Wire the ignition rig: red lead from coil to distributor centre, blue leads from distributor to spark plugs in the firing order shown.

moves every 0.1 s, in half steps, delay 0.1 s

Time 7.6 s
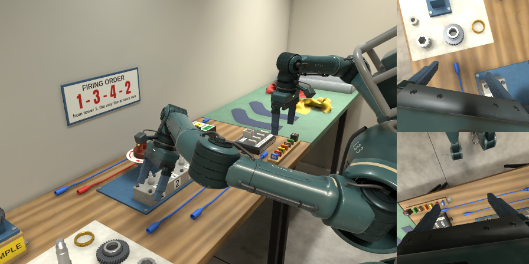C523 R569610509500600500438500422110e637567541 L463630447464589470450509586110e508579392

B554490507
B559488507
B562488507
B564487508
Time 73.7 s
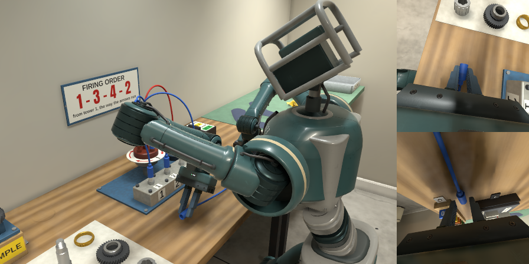C523 R562657546533582547419500558030e584579575 L490651446467582453419500558018e466570422

R500508500
R500504500
hold
hold
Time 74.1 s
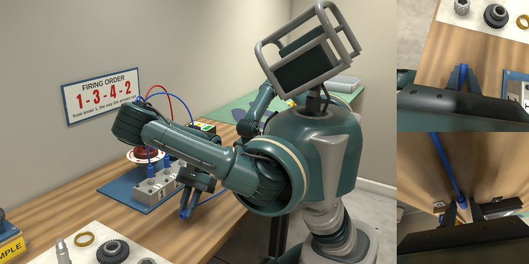C523 R562659546533582547419500558030e583581575 L490651446467582453419500558018e466570422

R500500500500500500470
hold
R500502500
hold
hold
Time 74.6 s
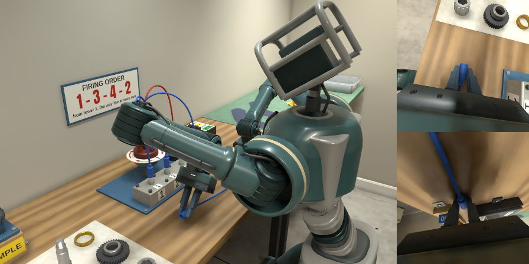C523 R562659546533582547419499558018e583581575 L490651446467582453419500558018e466570422

hold
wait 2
R498470499496506507500 L497466501507500495500
R495436497492512519500 L493432501517500489500
R489412494490516527500e578454499 L487412500522500485500
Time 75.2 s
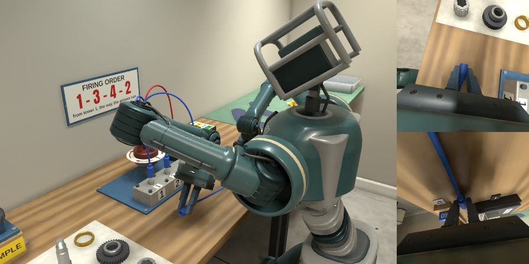C523 R561655546531584544421498561018e585579576 L489646447469584456419500558018e466569419

R483406493491518529500 L481406501523500483500
R473406492491518529500 L475408505523500483500
R466414491489518528500 L471414507523500483500e519500410
R460420490488518530500 L468418508524500481500e519506424
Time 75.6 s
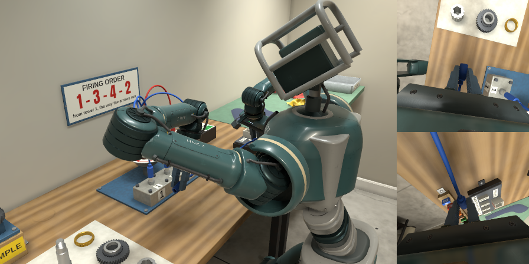C523 R556635545516592534431486571018e601571575 L485627447480594472419500558018e469565395

R457426488490518531500 L467424510526500482500e515512440
R451432485490518531500 L467432511526500482500e511514454
R450440484488520530500 L466438513524500481500
R447446485488518530500 L465444515523500483500
